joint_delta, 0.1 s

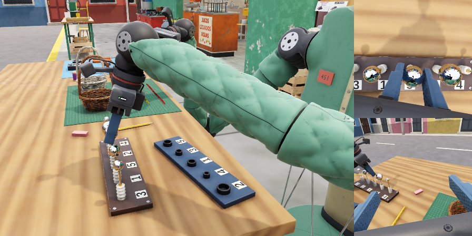R joints 29 29 14 137 -126 80 -5, 673 -341 230, 89 43 -15, 45 -88 16, 110. L joints 84 26 -70 92 -110 93 43, 887 12 95, 33 -11 -94, -32 -95 -1, 29. Torso joints 440. Camera 1005 622 373, -39 -84 -37, -91 42 -1

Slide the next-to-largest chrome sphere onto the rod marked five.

L499500499500500500500471
